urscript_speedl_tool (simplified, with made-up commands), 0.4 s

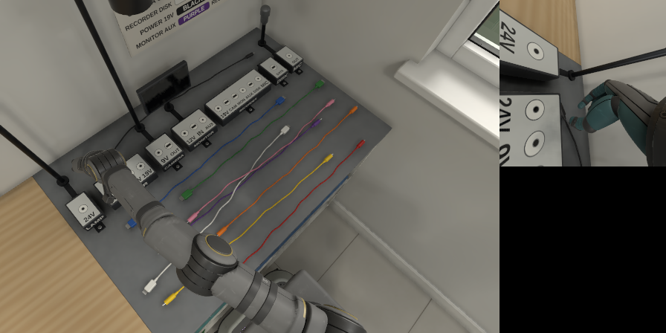R -385 798 379, 1 92 40, -99 -5 13, 11, tips 13 23 104, 13 55 105, 5 37 62. Base. Camera 1655, 4 90 44, 100 -5 0

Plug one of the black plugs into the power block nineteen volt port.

speedl(in_tool([0.000, 0.000, 0.004, 0.00, -0.01, 0.00]), a=5)
rq_move(235)
set_thumb([-0.002, -0.008, 0.005])
set_index([-0.003, 0.009, 0.005])
set_middle([0.000, 0.000, 0.000])
set_base([0.000, 0.000, 0.000])
